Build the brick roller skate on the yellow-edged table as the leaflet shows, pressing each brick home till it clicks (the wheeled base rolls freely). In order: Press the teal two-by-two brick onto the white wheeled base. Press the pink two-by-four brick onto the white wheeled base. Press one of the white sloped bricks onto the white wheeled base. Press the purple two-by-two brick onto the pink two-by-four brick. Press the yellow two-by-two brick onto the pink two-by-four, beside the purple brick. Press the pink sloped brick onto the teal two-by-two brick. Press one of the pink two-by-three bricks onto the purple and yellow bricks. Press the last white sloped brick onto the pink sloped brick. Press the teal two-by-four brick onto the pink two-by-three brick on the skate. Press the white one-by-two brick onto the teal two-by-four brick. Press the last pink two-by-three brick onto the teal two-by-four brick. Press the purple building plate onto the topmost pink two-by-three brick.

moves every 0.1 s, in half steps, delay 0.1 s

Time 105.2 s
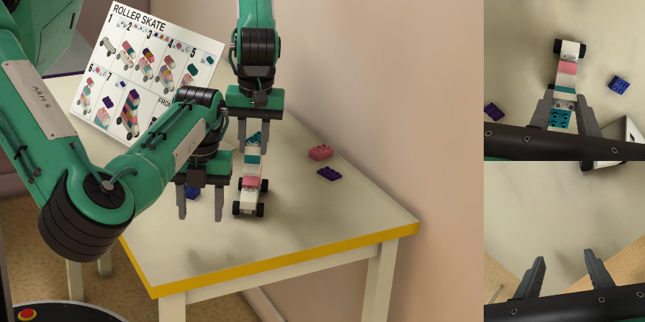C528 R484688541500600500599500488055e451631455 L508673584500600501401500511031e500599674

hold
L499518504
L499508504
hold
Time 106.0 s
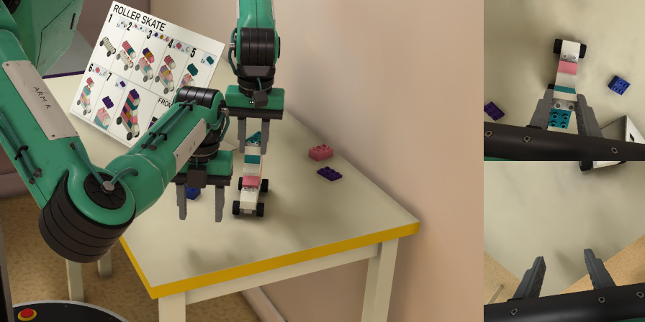C528 R484688541500600500599500488055e451631455 L508673584500600501401500511031e500598675

L498502502500500500523
L498500502
L498498500
hold
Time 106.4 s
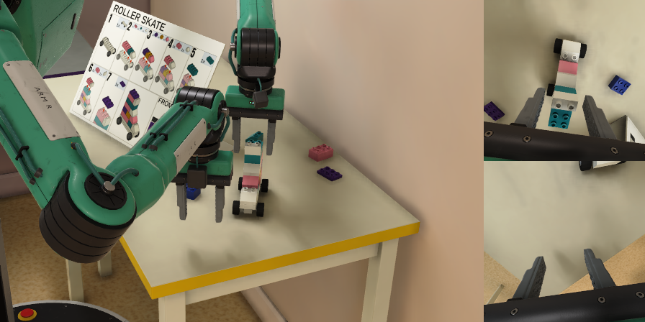C528 R484688541500600500599500488055e451631455 L508673584500600501401500511054e500598675

hold
hold
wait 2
L498470502500508500500
L502446510500516500500
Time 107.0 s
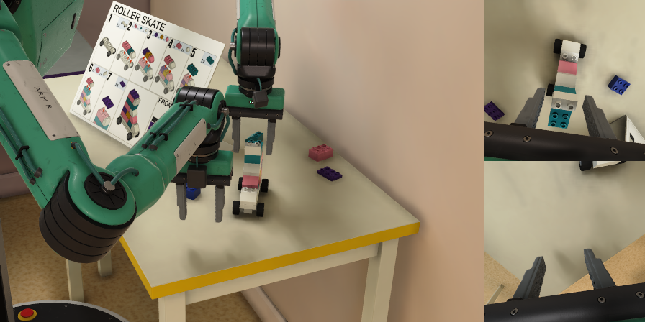C528 R484688541500600500599500488055e451631455 L508671584500600501401500513054e501597675

L515452542500522500500
L527478574500526500500
L535508593498528500500
L536530597498530500500
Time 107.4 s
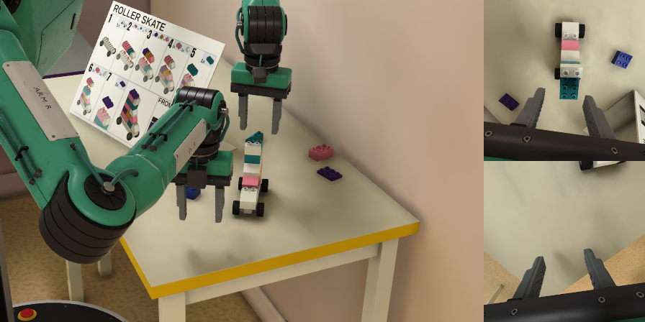C528 R484688541500600500599500488055e451631455 L513666597500600500405500531054e496592687

L537544595500530500500
L540548590502528500500
L543550583502528500500e474506542
L553550579500530500500e480504531
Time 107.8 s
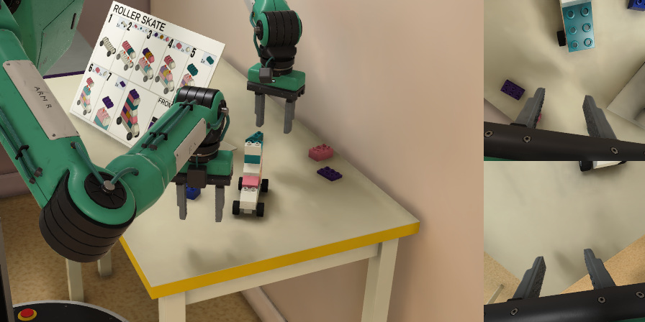C528 R484688541500600500599500488055e451631455 L522676617500600500414500551054e489594700

L562548573500530500500
L570548565500528500500
L578548554500528500500
L580546543500530500500
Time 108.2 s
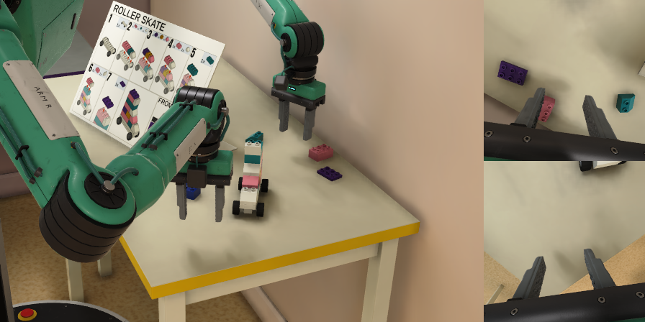C528 R484688541500600500599500488055e451631455 L537687631500600500426500568054e487597702

L569534529500530498500
L549524519500528498500
L526510509500518498500
hold
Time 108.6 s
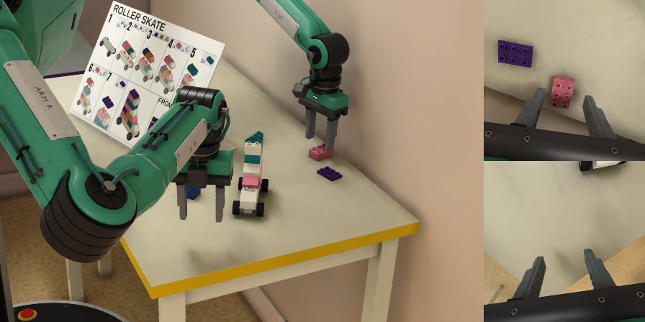C528 R484688541500600500599500488055e451631455 L549693636500600500440500580054e489600698

hold
L498498498
L498500498
L500512498
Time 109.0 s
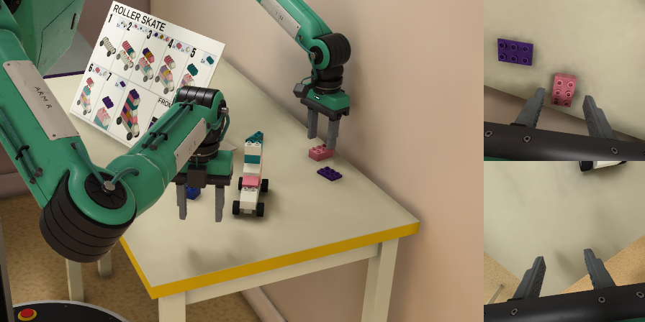C528 R484688541500600500599500488055e451631455 L549693636500600500440500580054e489600698

L499522496
L499528496
L498526498
L498518500
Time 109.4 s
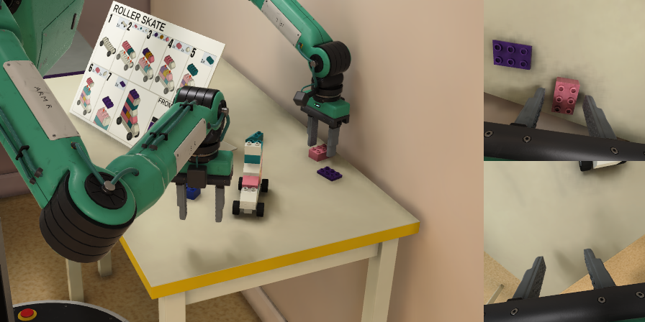C528 R484688541500600500599500488055e451631455 L549698635500600500440500580054e490603696

L498508500
L498502500
L498500500
hold
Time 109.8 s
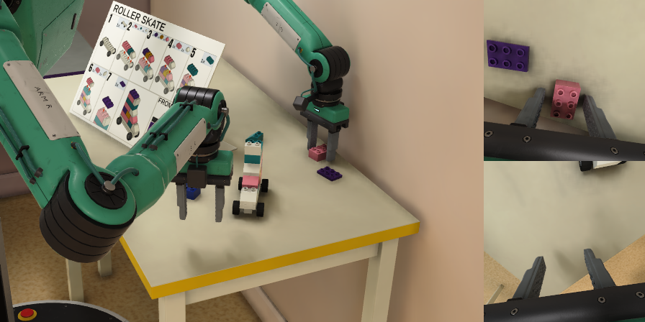C528 R484688541500600500599500488055e451631455 L549700635500600500440500580054e490604695

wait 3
L498498498
hold
L498498498
hold
hold
L498498500500500500460
L498498500500500500460
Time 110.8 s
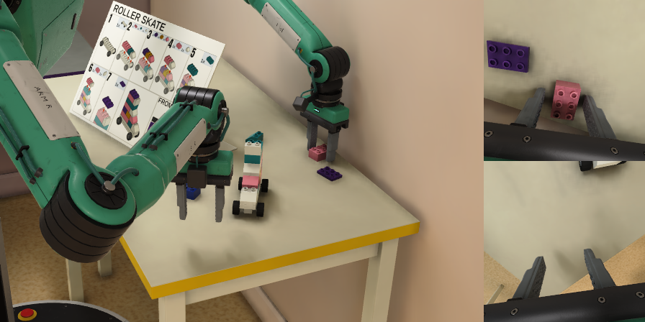C528 R484688541500600500599500488055e451631455 L549700635500600500440500580046e490604695

L498498500500500500460
L498496498500500500490
L496482499500496500490
L491454496502488500490
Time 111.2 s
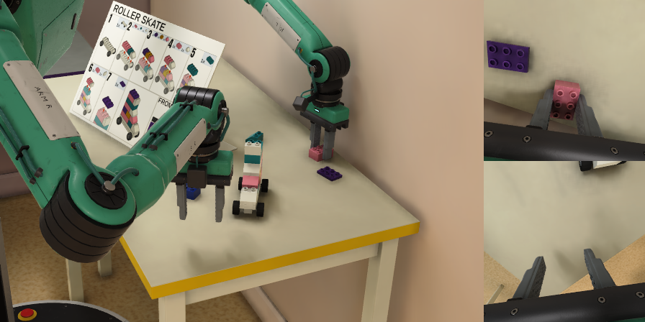C528 R484688541500600500599500488055e451631455 L549699635500600500440500580031e490603696

L471434487502478500500
L444428473500472500500
L426432456500468500500e495468517
L427436439500468500500e504474501
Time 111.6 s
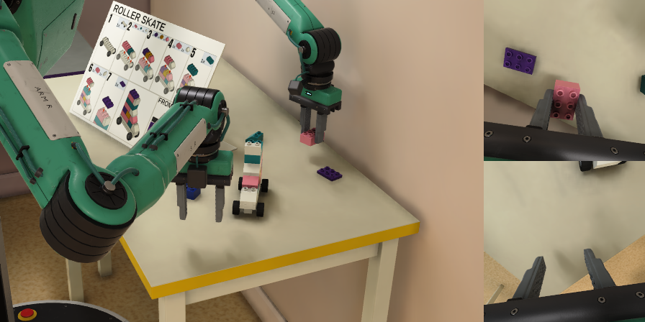C528 R484688541500600500599500488055e451631455 L541687631501600500427500569031e488598700

L432440426500468500500e513480485
L433442420500466502500e519486474
L437442419500466502500e524488465
L437446419500466500500e525490460
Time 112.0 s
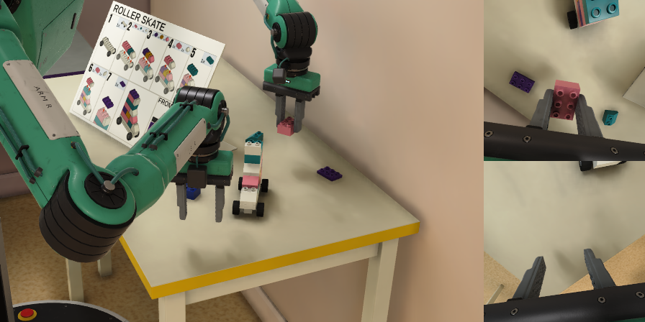C528 R484688541500600500599500488055e451631455 L525673613500600501411500546031e491593696

L434448417500468500500e527488454
L434452415500468500500e530488445
L445470427500466500500
L461496449500466500500
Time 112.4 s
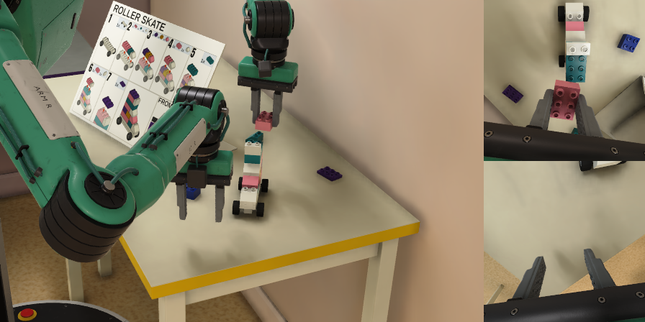C528 R484688541500600500599500488055e451631455 L512663596501600501403500523031e497590686

L476510472498474500500
L488508490
hold
L498498500500500500500
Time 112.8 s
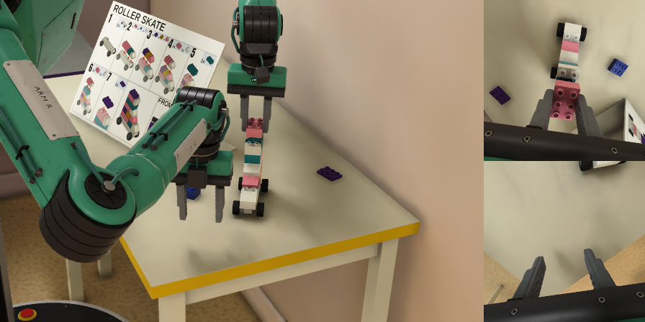C528 R484688541500600500599500488055e451631455 L509665592500600500401500512031e498593683

hold
hold
hold
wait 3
L498498502
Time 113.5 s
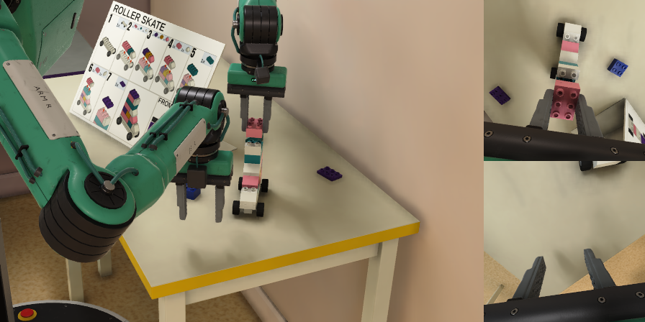C528 R484688541500600500599500488055e451631455 L509665592500600500401500512031e498592683

hold
L498500502
hold
hold
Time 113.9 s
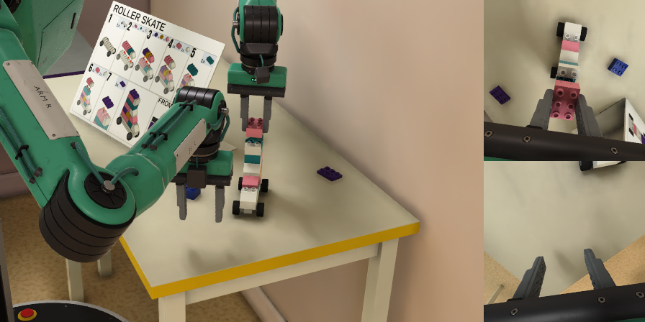C528 R484688541500600500599500488055e451631455 L509665592500600500401500512031e498593683

L498508502
L497520505
L496526503
L498524498
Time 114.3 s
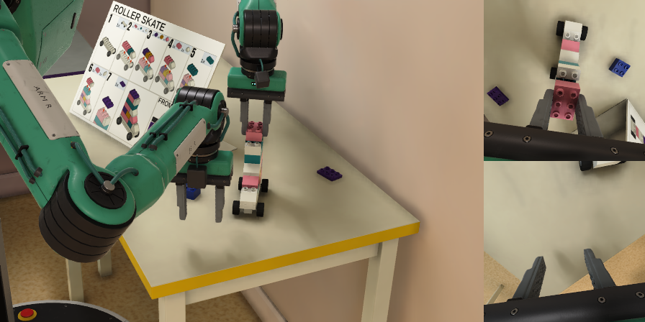C528 R484688541500600500599500488055e451631455 L509669593500600500401500512030e498594683

L497518496
L498510498
L498504500
L498502500
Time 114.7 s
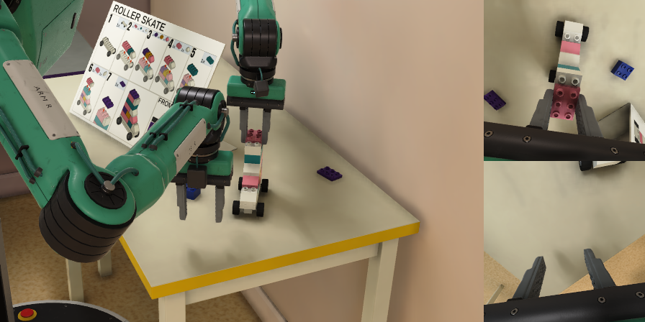C528 R484688541500600500599500488055e451631455 L509672592500600500401500512030e498596682

L498502500
L498504502
L498512502
L498522502
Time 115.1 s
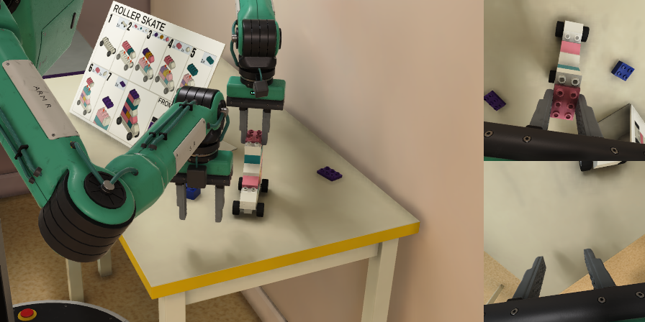C528 R484688541500600500599500488055e451631455 L509672592501600499401501512030e498596683

L498528502
L499534504
hold
hold
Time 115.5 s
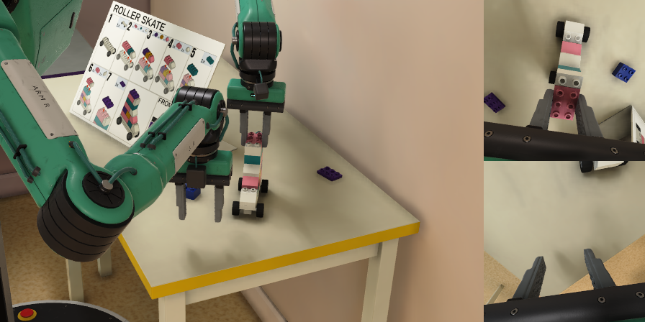C528 R484688541500600500599500488055e451631455 L509673592500600499401500512030e498597682

L497518507
L497510507
L497508505
hold
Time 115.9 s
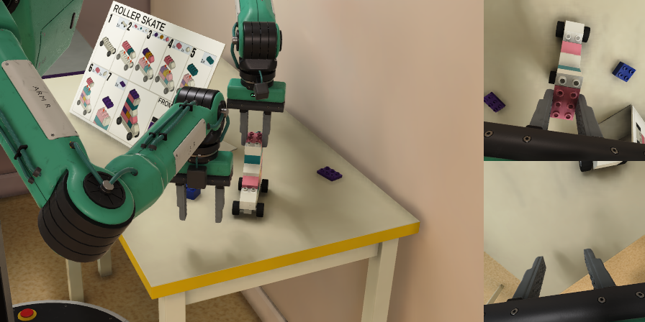C528 R484689541500600500599500488055e451631455 L509673592500600500401500512030e498597682

hold
hold
L496504503502500500524
L496500503
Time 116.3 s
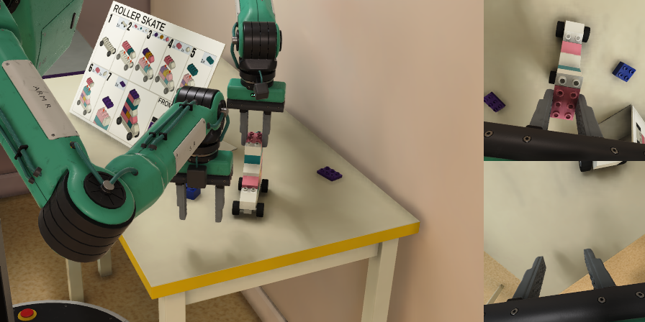C528 R484688541500600500599500488055e451631455 L509673592500600500401501512031e498597682

L498500502
hold
hold
L496498501
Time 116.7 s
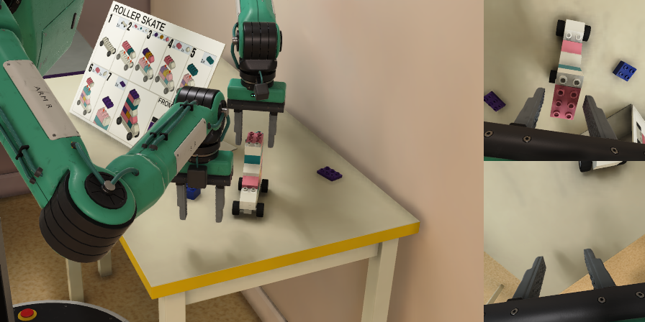C528 R484688541500600500599500488055e451631455 L509673592500600500401500512054e498597682

hold
hold
L498474500500492500500
L502446502500484500500
L520432510500478500500
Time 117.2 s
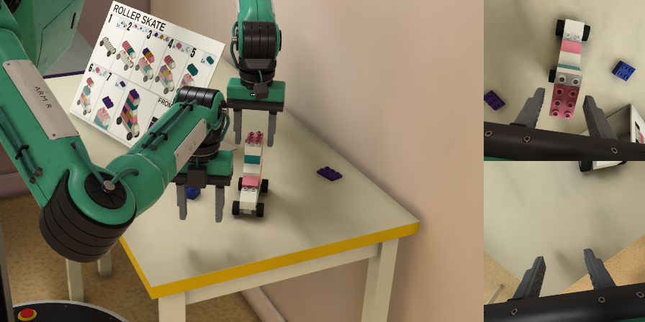C528 R484688541500600500599500488055e451631455 L509669592500600500400500508054e498595683

L541438522500476500500
L564468532500474500500e495478517
L577500540500472500500e493492518
L582524543500472500500
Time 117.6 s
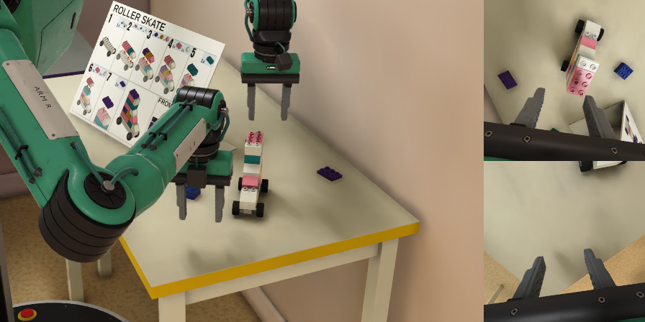C528 R484688541500600500599500488055e451631455 L519660597500600500400500490054e497590687

L582536543500472500500
L577544540502472500500
L575548538502474498500
L570554535500474498500
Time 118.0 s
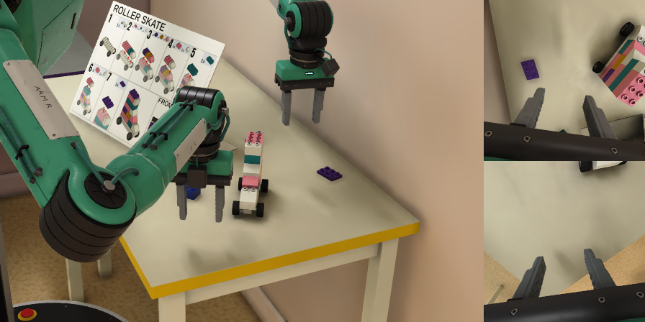C528 R484688541500600500599500488055e451631455 L537668606499600501405499470054e496594687

L566564534500472498500
L552574526502472498500
L536582519502474498500
L518572511500474498500
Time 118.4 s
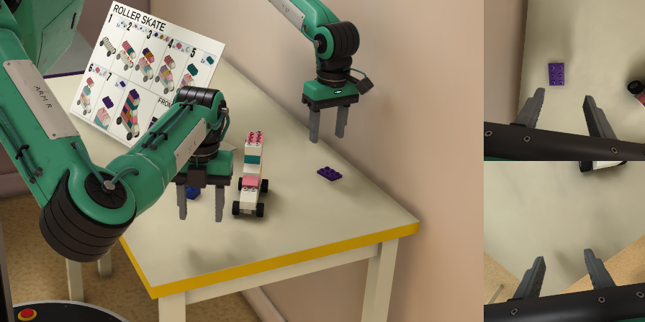C528 R484688541500600500599500488055e451631455 L550683613499600501413500451054e496602683

L505552503500474498500
L498528500500484498500
hold
hold
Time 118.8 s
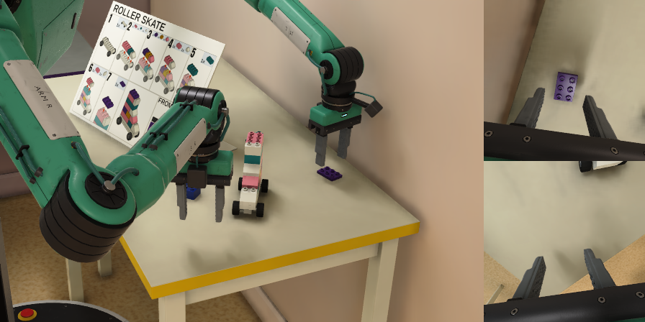C528 R484688541500600500599500488055e451631455 L552693614500600501421500439054e496607682

L498498500500500500500
L498500500
L498512498
L498524498
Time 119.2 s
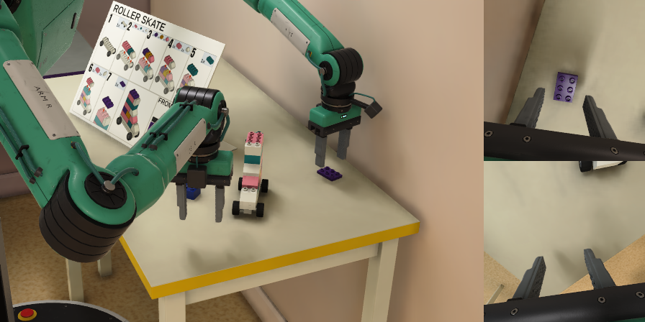C528 R484688541500600500599500488055e451631455 L552694614500600500421500439054e496607681

L498530498
L498528498
L496522501
L498512500
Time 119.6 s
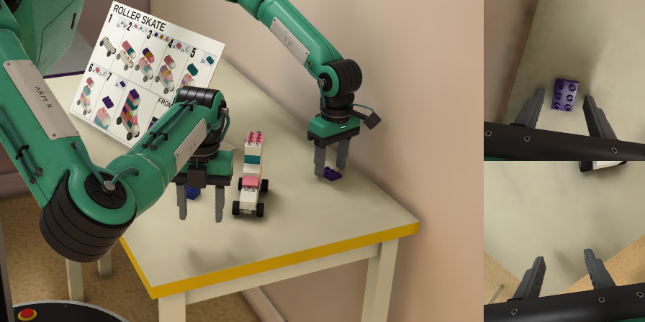C528 R484688541500600500599500488055e451631455 L552700613500600500421500439054e496610679

L498504500
hold
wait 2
L498498500500500500460
L498498500500500500460
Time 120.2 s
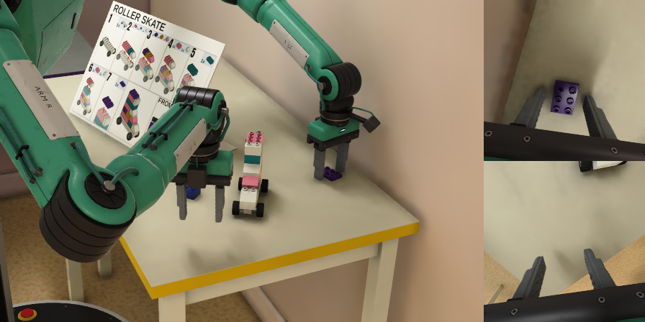C528 R484688541500600500599500488055e451631455 L552701613500600500421500439054e495611679

L498498500500500500460
L498498500500500500467
hold
hold
L498484500500504500500
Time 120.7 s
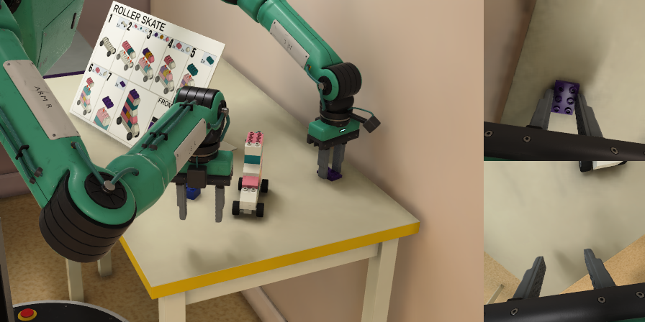C528 R484688541500600500599500488055e451631455 L552701613499600500421500439031e495611679

L498458500500510500500
L498432500500516498500
L498410498500522500500e507450517
L489402494500528500500e507446517
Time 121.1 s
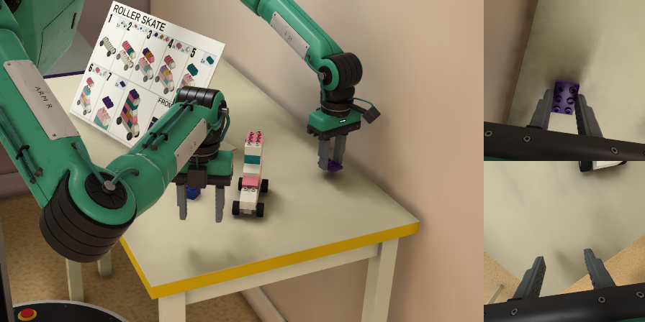C528 R484688541500600500599500488055e451631455 L552691613500600500416501446031e496604683

L475402489500528502500e504450518
L459412480500528502500
L444422473500528500500
L428440465500528500500
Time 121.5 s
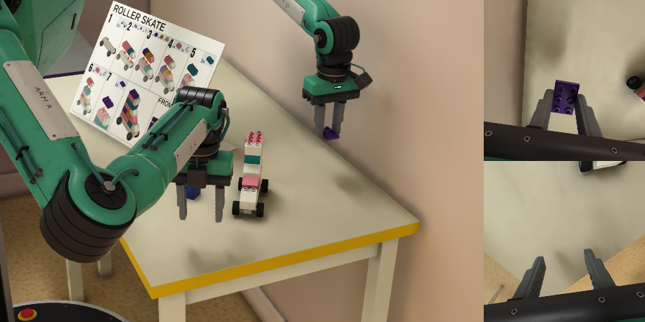C528 R484688541500600500599500488055e451631455 L546671610500600501406500465031e496594687

L417456462500528502500
L412470458500528502500
L410480457498526500500
L407488455498526500500
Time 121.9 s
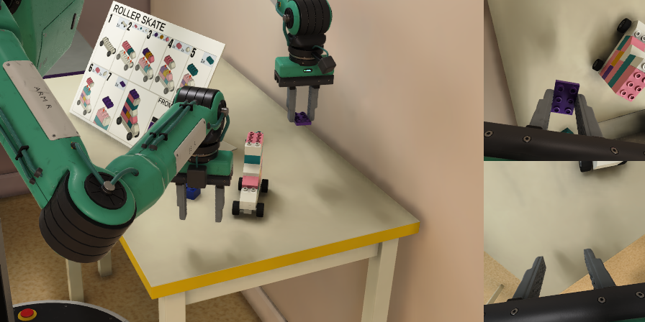C528 R484688541500600500599500488055e451631455 L528663602501600501401501485031e496591688

L408496457500528502500
L424508464500528502500e511502473
L448520476500528500500
L473522487500522500500
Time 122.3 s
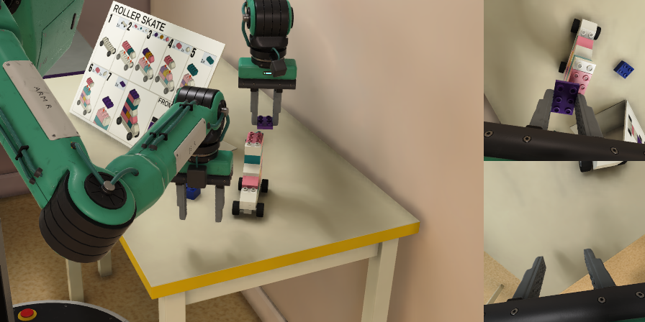C528 R484688541500600500599500488055e451631455 L511663593501600501400500505031e498592683

hold
L496502501
hold
L498498500
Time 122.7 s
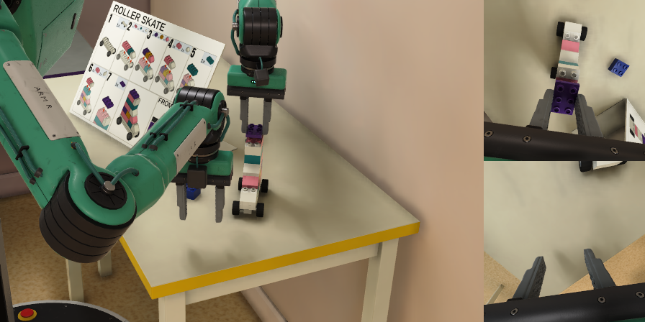C528 R484688541500600500599500488055e451631455 L509666592500600501401500513031e498593683

hold
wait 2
L498504502
L498510502
L498510500
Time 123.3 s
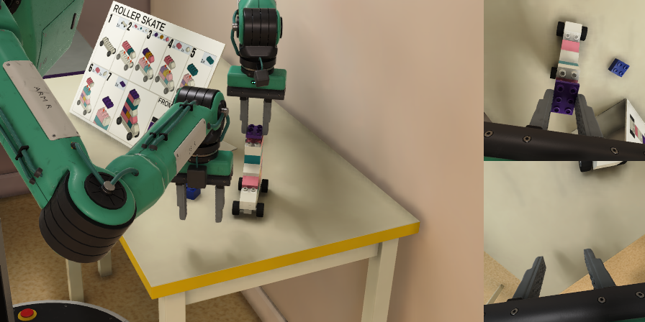C528 R484688541500600500599500488055e451631455 L509667592500600501401500512031e498593683

hold
L498502500
L498502502
L498510502
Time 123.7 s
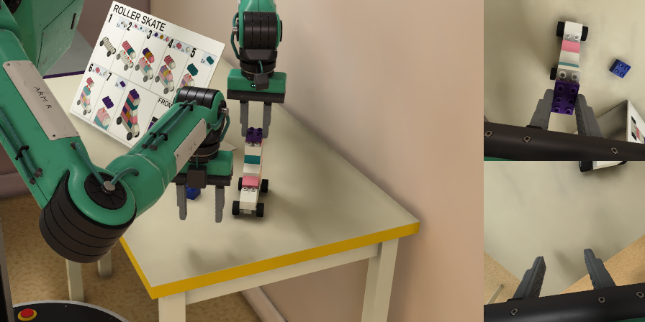C528 R484688541500600500599500488055e451631455 L509668592501600501401500512031e498594682

L498518500
L498526500
L498532502
hold
